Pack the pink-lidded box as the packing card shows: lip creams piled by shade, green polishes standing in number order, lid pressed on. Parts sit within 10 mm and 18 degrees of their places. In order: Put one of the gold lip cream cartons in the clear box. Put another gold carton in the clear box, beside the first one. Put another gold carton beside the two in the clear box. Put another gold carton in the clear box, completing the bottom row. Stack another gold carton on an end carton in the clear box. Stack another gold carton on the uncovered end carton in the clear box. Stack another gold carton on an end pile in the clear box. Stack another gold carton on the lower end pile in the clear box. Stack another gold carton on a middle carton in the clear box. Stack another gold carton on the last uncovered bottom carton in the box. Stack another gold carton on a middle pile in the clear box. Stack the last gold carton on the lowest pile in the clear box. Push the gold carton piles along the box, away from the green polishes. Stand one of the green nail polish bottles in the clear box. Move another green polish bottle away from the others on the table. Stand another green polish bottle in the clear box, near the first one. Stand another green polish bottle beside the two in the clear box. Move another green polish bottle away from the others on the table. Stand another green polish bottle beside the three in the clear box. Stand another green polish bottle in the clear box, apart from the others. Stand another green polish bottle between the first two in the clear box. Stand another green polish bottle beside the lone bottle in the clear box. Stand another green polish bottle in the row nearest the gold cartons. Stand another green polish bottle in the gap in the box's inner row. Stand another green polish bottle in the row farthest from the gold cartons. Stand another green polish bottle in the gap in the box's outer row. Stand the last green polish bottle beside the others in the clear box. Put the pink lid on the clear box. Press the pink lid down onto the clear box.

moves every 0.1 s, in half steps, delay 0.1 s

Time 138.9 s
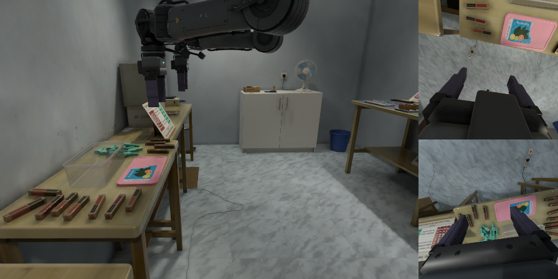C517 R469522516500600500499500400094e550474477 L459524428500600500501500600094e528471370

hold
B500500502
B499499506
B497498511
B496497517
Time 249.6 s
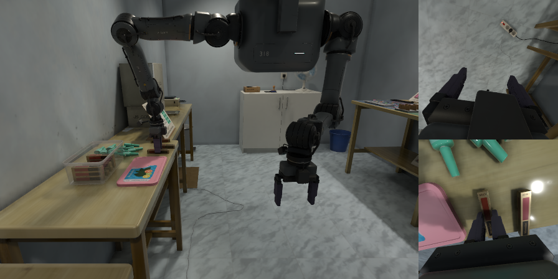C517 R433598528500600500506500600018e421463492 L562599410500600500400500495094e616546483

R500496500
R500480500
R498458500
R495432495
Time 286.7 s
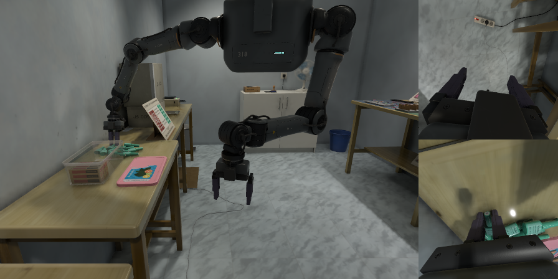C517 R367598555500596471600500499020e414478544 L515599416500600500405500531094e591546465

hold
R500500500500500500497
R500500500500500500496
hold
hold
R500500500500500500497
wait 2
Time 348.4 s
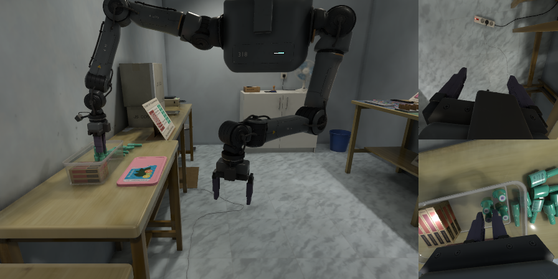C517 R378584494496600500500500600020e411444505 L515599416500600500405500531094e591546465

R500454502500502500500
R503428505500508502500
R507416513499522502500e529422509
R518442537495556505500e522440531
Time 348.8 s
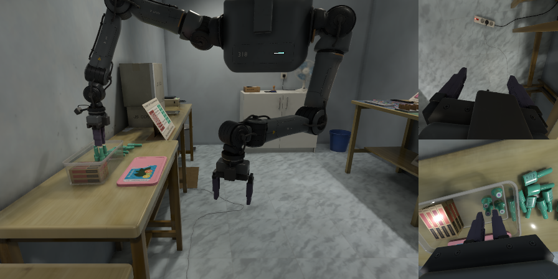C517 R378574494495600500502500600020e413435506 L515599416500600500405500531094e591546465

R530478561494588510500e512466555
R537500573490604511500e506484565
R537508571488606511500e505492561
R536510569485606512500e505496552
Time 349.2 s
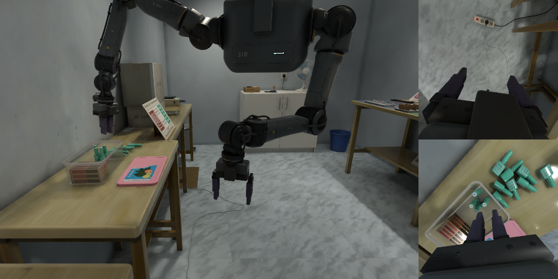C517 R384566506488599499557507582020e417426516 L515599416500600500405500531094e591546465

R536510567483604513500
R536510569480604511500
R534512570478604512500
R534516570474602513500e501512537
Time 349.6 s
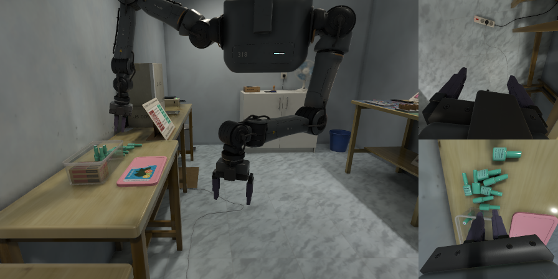C517 R392569521479598500597521513020e418426528 L515599416500600500405500531094e591547465

R536520569472602511500e498520532
R536524569470602512500e494528534
R534526570466600513500e492536535
R534526568466596513500
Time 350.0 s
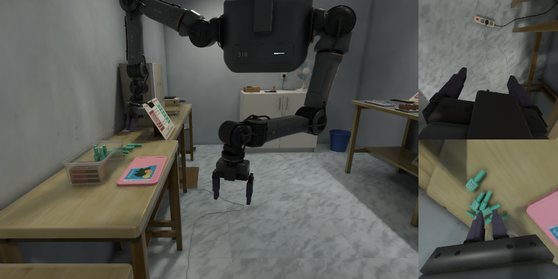C517 R399573537469595500574524437020e418430536 L515599416500600500405500531094e591546465

R530524563466588511500
R525520551471572509500
R518514539479554507500
R512508522486532503500
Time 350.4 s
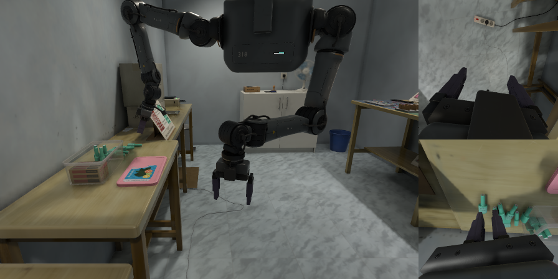C517 R406578550461592500516507402020e416439542 L515599416500600500405500531094e591546465

R506506509492514502500
R501502504
hold
R500500500500500500500
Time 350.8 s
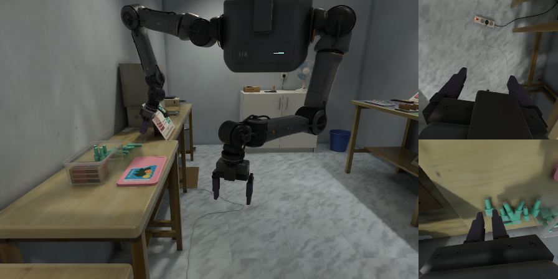C517 R408579553459591500500500400020e415442543 L515599416500600500405500531094e591546465

hold
R500500500
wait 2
R496512501
R494528500
R491544498
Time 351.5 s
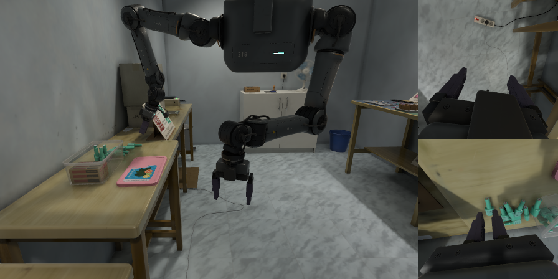C517 R407580554459591500500500400020e415443543 L514599416500600500405500531094e591546465

R487552499
R487546499
R488536501
R486532501
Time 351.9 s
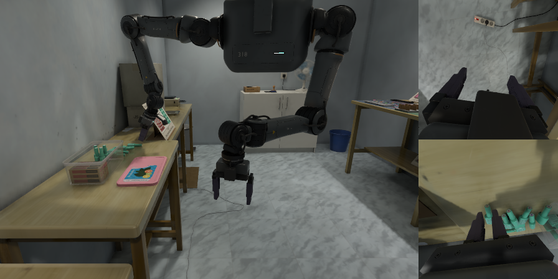C517 R405591553459591500500500400020e413453544 L515599416500600500405500531094e591546465

R487530499
R491522498
R494512500
hold
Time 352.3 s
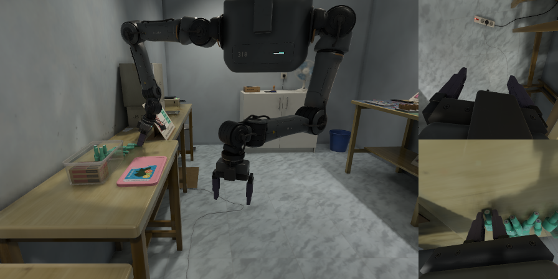C517 R402597553459591500500500400020e413459544 L515599416500600500405500531094e591546465

hold
hold
R500500500500500500497
hold
hold
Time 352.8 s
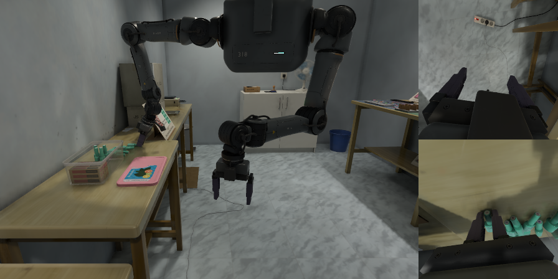C517 R402598553459591500500500400020e413459544 L515599416500600500405500531094e591546465

hold
R500500500500500500497
hold
R500500500500500500497
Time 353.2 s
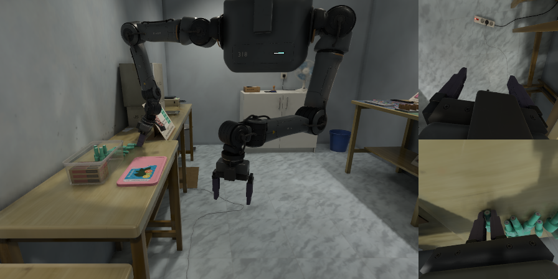C517 R402598553459591500500500400014e413459544 L515599416500600500405500531094e591546465

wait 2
R500500500500500500496
R500500500500500500509
hold
R500490500
R500472500501500504500
R500452500501500506500
R500432500500500506500
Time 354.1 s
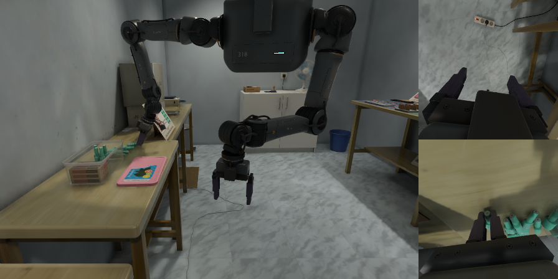C517 R402595553458591500500500400014e413457544 L515599416500600500405500531094e591546465

R500418500500498508500
R498410500502496510500
R496418491511480503500
R494434475525450494500
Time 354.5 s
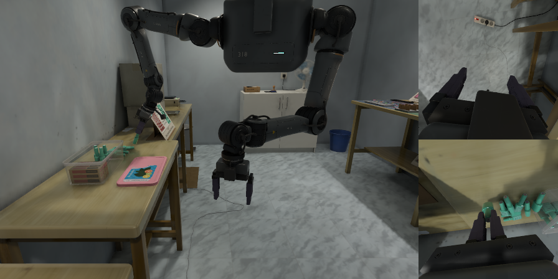C517 R402580553454589500501501400014e415442543 L515599416500600500405500531094e591546465

R491450465534426487500
R489466464539416482500
R489478464538412480500
R490482461534408479500
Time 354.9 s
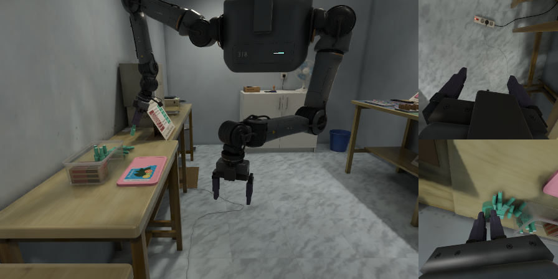C517 R400566547460592500550522416014e420426536 L515599416500600500405500531094e591546465

R490482461532406480500e506470449
R488482462528406481500e505476445
R488482460524404480500e506480449
R488482462519404479500e506484451
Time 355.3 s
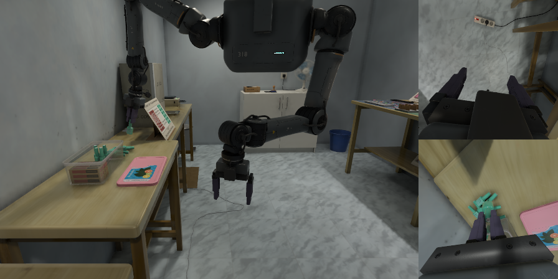C517 R398562538475597500594524477014e421419526 L515599416500600500405500531094e591546465

R488482462515404480500e506488449
R490484461512402481500e504494450
R490488461508402482500e500500452
R488492462505402480500e499506455
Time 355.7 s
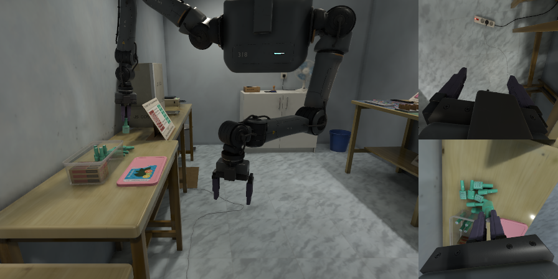C517 R396558530491600500586507550014e422417514 L515599416500600500405500531094e591547465

R488492462501404479500e497510457
R491494463497408480500e496514460
R492498469494420483500e493516465
R494500477493440487500
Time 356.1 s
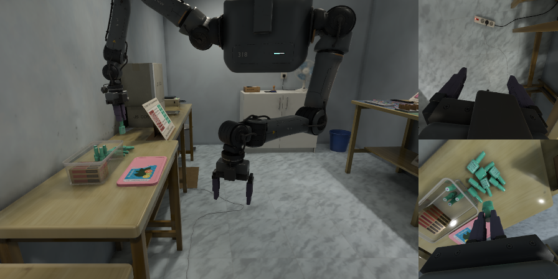C517 R394556522505600500538498592014e422419505 L515599416500600500405500531094e591547465

R494500485496460493500
R496500493497478497500
R499500496498492499500
hold
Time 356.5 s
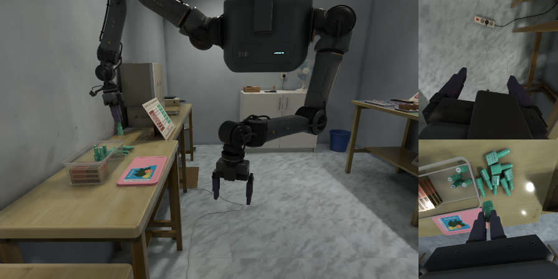C517 R392556517513599501497500600014e421421501 L515599416500600500405500531094e591546465

R500500500500500500500
hold
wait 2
R499500482
R500500461502502500500
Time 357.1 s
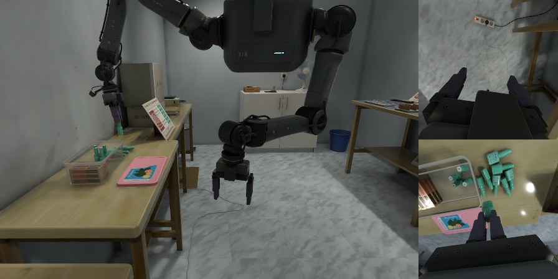C517 R392556517514599500496500600014e421421501 L515599416500600500405500531094e591546465

R503500437e508492490
R503500421500504500500e505490511
R503502421500504500500e502494516
R504506433e495502514
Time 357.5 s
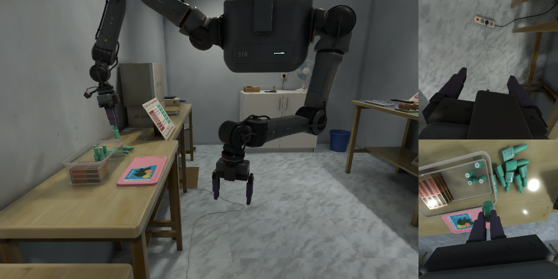C517 R393556502514599501498500600014e422420500 L515599416500600500405500531094e591546465

R502516458500502500500e488514517
R499528482e483524513
R501542496
R500550500
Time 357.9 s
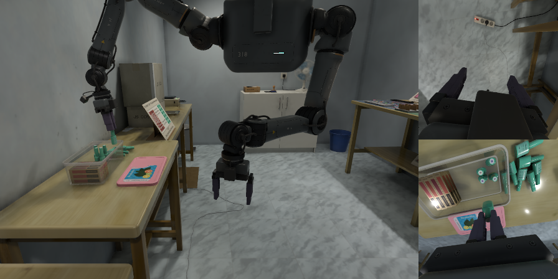C517 R393561494514599501499499600014e420422503 L515599416500600500405500531094e591546465

R500556500
R500556500
R500552500
R500546500
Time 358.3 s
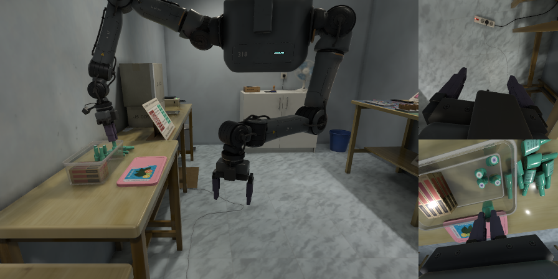C517 R393574494514599501499499600014e415433504 L515599416500600500405500531094e591546465

R500540500
R500534500e492532492
R500524500e496522491
R498514499e496514501
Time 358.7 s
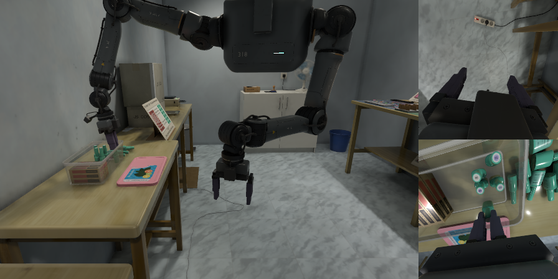C517 R393582495514599501499499600014e412441504 L515599416500600500405500531094e591546465

hold
R500502502
hold
hold
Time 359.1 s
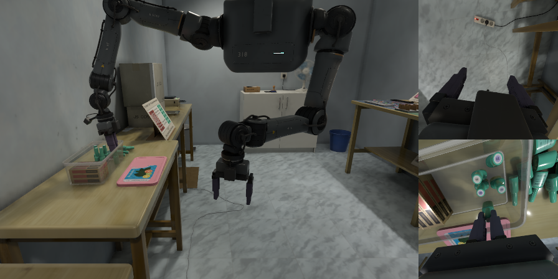C517 R393583494514599501499500600014e411443504 L514599416500600500405500531094e591546465

R502502500502500500514
R500500500502500500506
R500500500500500500500
hold
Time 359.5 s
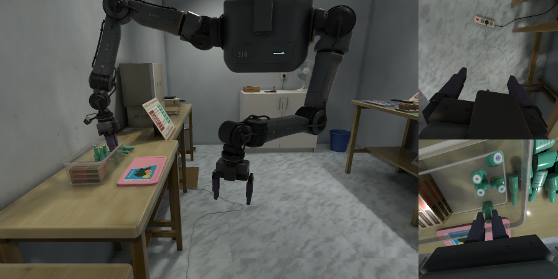C517 R393583494514599501499499600026e411443503 L515599416500600500405500531094e591546465

R500500502500500500497
R500500500
R500498500
R498480500
R496458501
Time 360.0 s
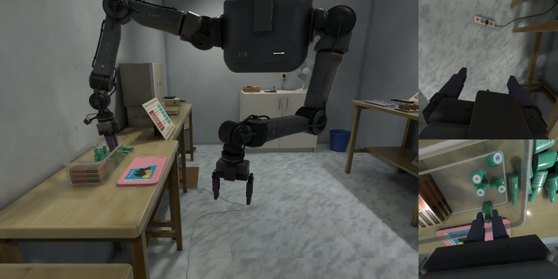C517 R393583495514599501499499600020e411443504 L515599416500600500405500531094e591546465

R490432502500504500497
R482420511498512500500e524434513
R464442544494538500500e513458550
R449476583489564499500e498494589
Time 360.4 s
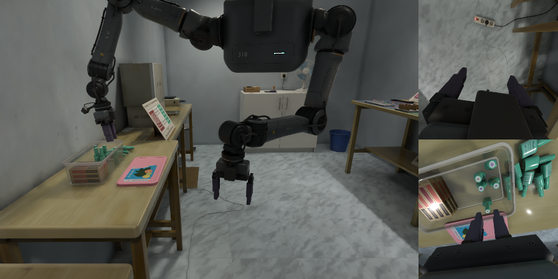C517 R391570495513599500504500600025e415431505 L515599416500600500405500531094e591546465

R442502603486578495500e490524606
R440514604485582491497e491540603
R441520600485580489500e493554595
R442526597484578487500e494568584
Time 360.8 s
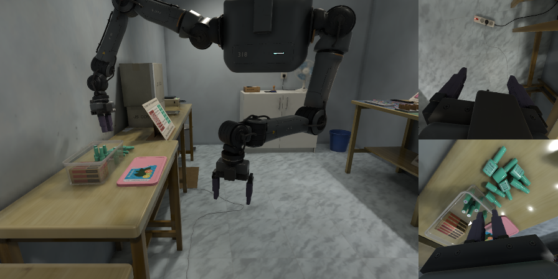C517 R378568516512598483556507583019e414434526 L514599416500600500405500531094e591546465

R445534592485572483500
R449542583485564483500
R459540566488552486500
R471530547491536490500
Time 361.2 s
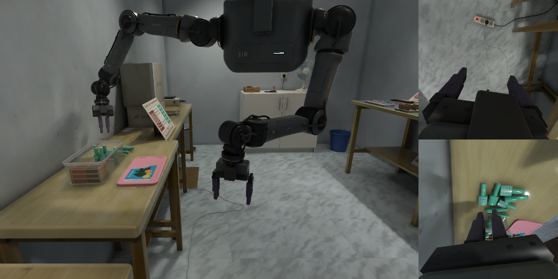C517 R366575536510594466592505540019e413453542 L514599416500600500405500531094e591546465

R482518527496522493500
R492508510499510496500
R495502505
hold
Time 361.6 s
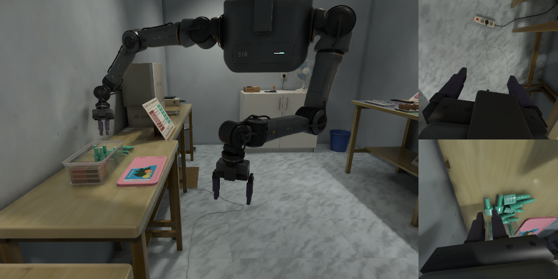C517 R362579542509592461597500522019e413468544 L515599416500600500405500531094e591546465

hold
hold
hold
hold
R501512498500502500500
